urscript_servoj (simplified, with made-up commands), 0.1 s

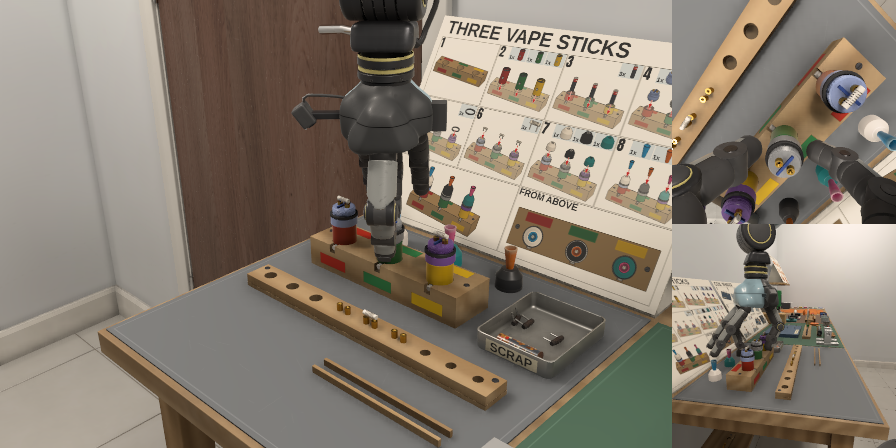R joints -2 40 22 107 -24 37 -4, 668 207 77, 1 0 -100, 74 68 1, 41, tips 0 -33 176, 30 115 165, 0 32 178, -30 117 163. Torso joints 500. Camera 145 -393 448, 54 73 -42, 79 -61 -3
servoj([-0.0308, 0.6956, 0.3889, 1.8700, -0.4197, 0.6476, -0.0684])
rq_move(186)
set_thumb([0.000, -0.033, 0.176])
set_index([0.030, 0.115, 0.165])
set_middle([0.000, 0.032, 0.178])
set_ring([-0.030, 0.117, 0.163])
set_torso([0.500])

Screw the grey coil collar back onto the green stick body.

servoj([0.0358, 0.7140, 0.4769, 1.8698, -0.5052, 0.6696, -0.3587])
rq_move(198)
set_thumb([0.000, -0.028, 0.176])
set_index([0.030, 0.124, 0.157])
set_middle([0.000, 0.027, 0.178])
set_ring([-0.030, 0.125, 0.156])
